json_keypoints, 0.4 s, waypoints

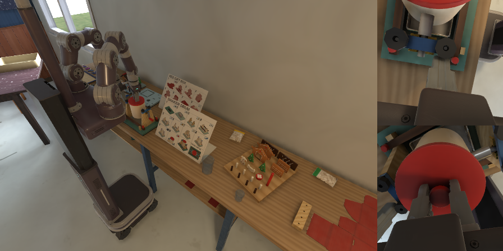R 365 58 216, -2 5 -100, -26 -97 -4, 26. L 340 179 166, -1 -42 -91, -100 0 1, 0. Base. Camera -293 -1010 993, 57 49 -65, 65 -76 0
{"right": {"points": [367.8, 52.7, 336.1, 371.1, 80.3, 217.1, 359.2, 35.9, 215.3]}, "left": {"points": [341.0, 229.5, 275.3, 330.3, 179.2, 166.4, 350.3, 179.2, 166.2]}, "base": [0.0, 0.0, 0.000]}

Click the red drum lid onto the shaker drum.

{"right": {"points": [368.2, 59.9, 327.7, 370.1, 77.8, 207.6, 360.7, 42.6, 207.8]}, "left": {"points": [340.8, 229.3, 275.1, 330.0, 178.6, 166.4, 350.0, 178.5, 166.3]}, "base": [0.0, -0.1, 0.000]}
